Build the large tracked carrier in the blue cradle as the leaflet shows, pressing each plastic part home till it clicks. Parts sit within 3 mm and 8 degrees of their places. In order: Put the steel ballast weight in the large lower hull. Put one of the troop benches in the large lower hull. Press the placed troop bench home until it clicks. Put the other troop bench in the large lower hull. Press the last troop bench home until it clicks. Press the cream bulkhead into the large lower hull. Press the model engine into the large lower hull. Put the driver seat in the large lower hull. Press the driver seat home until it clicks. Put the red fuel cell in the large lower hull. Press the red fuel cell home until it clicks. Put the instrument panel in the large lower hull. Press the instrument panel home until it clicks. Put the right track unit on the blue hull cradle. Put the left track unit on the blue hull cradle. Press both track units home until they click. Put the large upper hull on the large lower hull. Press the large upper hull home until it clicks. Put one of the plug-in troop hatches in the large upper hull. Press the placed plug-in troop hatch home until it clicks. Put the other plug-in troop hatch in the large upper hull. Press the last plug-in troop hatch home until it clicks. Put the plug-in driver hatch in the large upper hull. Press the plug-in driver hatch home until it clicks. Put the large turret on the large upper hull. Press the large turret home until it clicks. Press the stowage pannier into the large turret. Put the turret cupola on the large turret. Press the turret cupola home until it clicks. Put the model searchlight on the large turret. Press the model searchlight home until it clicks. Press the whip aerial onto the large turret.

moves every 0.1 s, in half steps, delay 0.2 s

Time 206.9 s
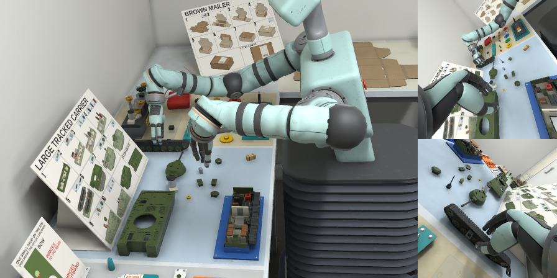C532 R437720615500600500487500401027t512519604i517559605m504559605e500700665 L479681521500600500542500409026t512480604i518441606m504441605e554634472

hold
Rt500503500i500497500m500497500
Rt500505500i500495500m500495500
Ri500495500m500495500
R503496501t500504500i500495500m500495500
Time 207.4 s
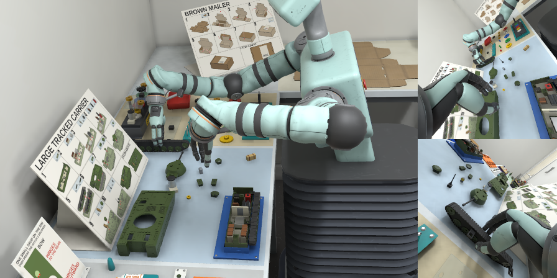C532 R437721615500600500487500401027t512520604i517559605m504559605e501701665 L479681521500600500542500409026t512480604i518441606m504441605e554634472

Rt500504500i500495500m500495500
Ri500494500m500495500
Rt500504500i500494500m500494500
Rt500501500i500499500m500499500
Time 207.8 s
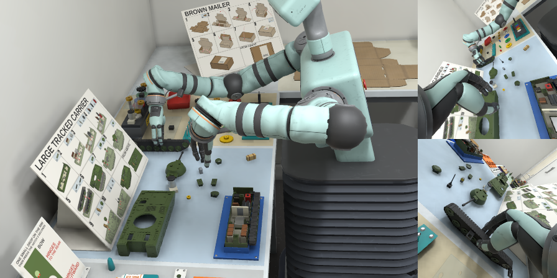C532 R437721615500600500487500401016t513524604i517554606m504553605e501701665 L479681521500600500542500409026t512480604i518441606m504441605e554634472

Rt501509497i500495497m500498498
Rt502517494i500490496m500496497
Rt502522491i499486494m500493496
Rt502520492
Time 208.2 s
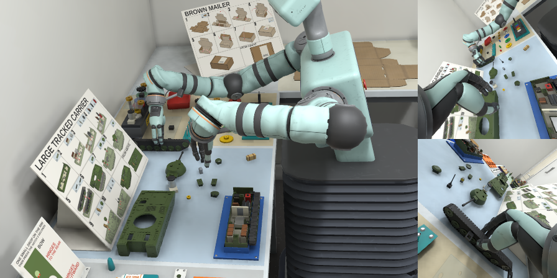C532 R437721615500600500487500401012t513525605i517550606m504550606e501701665 L479681521500600500542500409026t512480604i518441606m504441605e554634472

Rm500492497
hold
hold
R503484501
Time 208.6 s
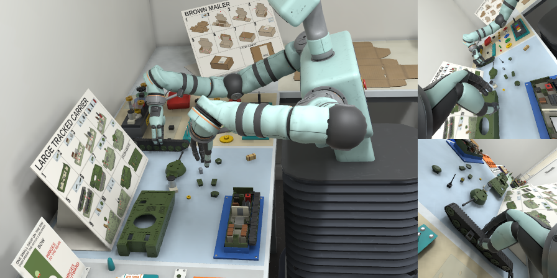C532 R437721615500600500487500401009t513528604i517550605m503550605e501701665 L479681521500600500542500409026t512480604i518441605m504441605e554634472

R503468501
R502448503
R502436503
R503432501
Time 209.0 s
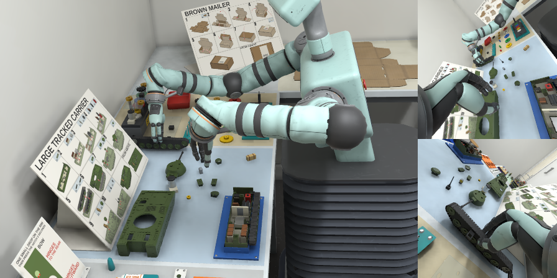C532 R437718615500600500487500401009t513528604i516550605m503550605e500699666 L479681521500600500542500409026t512480604i518441606m504441605e554634472

R503436501
R504448502
R504464502
R504482502
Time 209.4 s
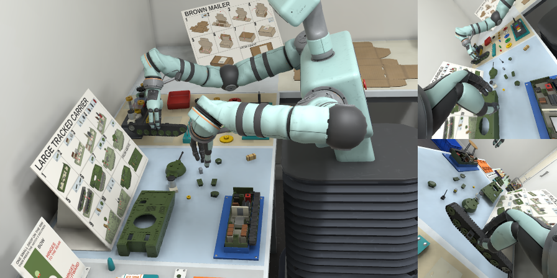C532 R437705615500600500487500401009t513528604i516550605m503550605e497691667 L479681521500600500542500409026t512480604i518441606m504441605e554634472

hold
R503496501
Rt501519493
hold
B496504500
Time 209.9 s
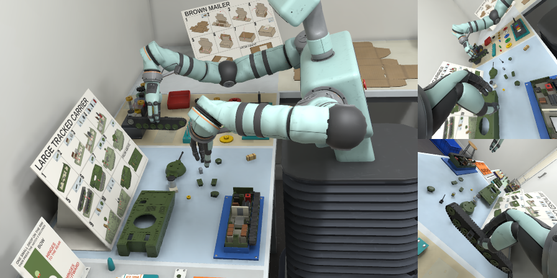C532 R437700615500600500487500401009t513528604i516550605m503550605e496689667 L479681521500600500542500409026t512480604i518441606m504441605e554634472

B489512500
B481520500
B474527500
R508492493 B468534500
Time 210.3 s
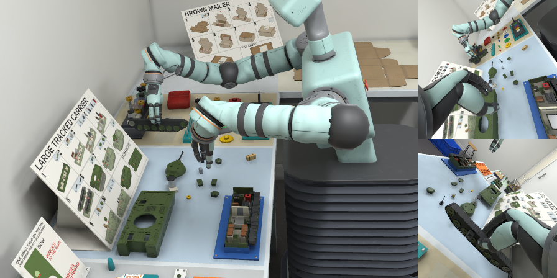C532 R439701613500600499487499401009t513528604i516550605m503550605e498689664 L480681519500600500542500409026t512480604i518441606m504441605e556634470

B463540500
B459543500
B456546501
B455547501
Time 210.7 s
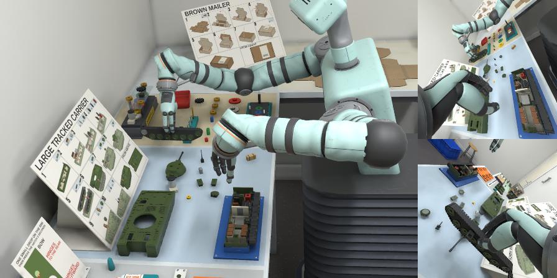C532 R452700594500600500487500401009t513528604i516550605m503550605e509689648 L494681500500600500542500409026t512480604i518441606m504441605e568634454

B455547500
Rt500520492 B457545500
B460542500
B465537500
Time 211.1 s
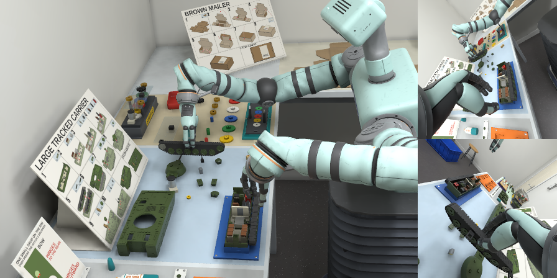C532 R469700571500600500487500401009t513528604i516550605m503550605e526689625 L511681477500600500542500409026t512480604i518441606m504441605e585634431

B471531500
B477525501
B484517501
B492508500
